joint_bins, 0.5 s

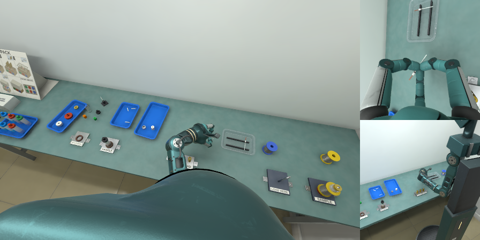R joints -28 -3 105 -72 -64 -120, 488 7 114, 47 -44 -76, -73 29 -62, 1, tips 0 -9 136, 7 4 137, -8 4 137. Torso joints 735. Base. Camera 96 24 817, 52 19 -84, 34 -94 0

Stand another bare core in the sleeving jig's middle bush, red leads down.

84 116 137 106 123 86 0 128 128 128 128 128 128 128 128 128 128 128 128 128
